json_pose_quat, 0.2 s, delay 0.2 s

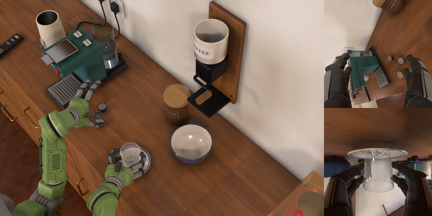R 560 211 59, 78 48 -40, -53 85 -1, 57, tips 18 -35 146, 18 37 146, -18 39 146, -18 -38 146. L 563 389 195, 73 36 -58, -42 -42 -80, 126, tips 18 74 147, 18 -74 147, -18 -74 147, -18 74 147. Camera 156 -525 1451, 36 47 -80, 75 -66 -5
{"right": {"position": [0.560, 0.211, 0.059], "rotation": [0.527, -0.231, 0.804, 0.148], "gripper": 0.057, "thumb": [0.018, -0.035, 0.146], "index": [0.018, 0.037, 0.146], "middle": [-0.018, 0.039, 0.146], "ring": [-0.018, -0.038, 0.146]}, "left": {"position": [0.563, 0.389, 0.195], "rotation": [0.367, -0.795, 0.394, -0.279], "gripper": 0.126, "thumb": [0.018, 0.074, 0.147], "index": [0.018, -0.074, 0.147], "middle": [-0.018, -0.074, 0.147], "ring": [-0.018, 0.074, 0.147]}}

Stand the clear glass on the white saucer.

{"right": {"position": [0.561, 0.211, 0.058], "rotation": [0.527, -0.232, 0.804, 0.147], "gripper": 0.062, "thumb": [0.018, -0.039, 0.147], "index": [0.018, 0.041, 0.146], "middle": [-0.018, 0.043, 0.147], "ring": [-0.018, -0.042, 0.146]}}
